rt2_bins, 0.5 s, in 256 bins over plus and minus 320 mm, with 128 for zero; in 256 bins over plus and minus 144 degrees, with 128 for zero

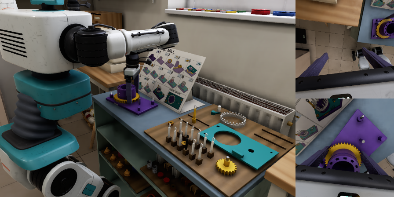R 463 -24 754, 0 0 -100, -91 -41 0, 118. L 399 324 1007, 0 0 -100, 0 -100 0, 128. Base. Camera -358 -750 1236, 73 55 -41, 61 -79 1

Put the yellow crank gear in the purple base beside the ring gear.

0 128 128 135 128 128 128 0 128 128 128 128 128 128 0 128 128 128
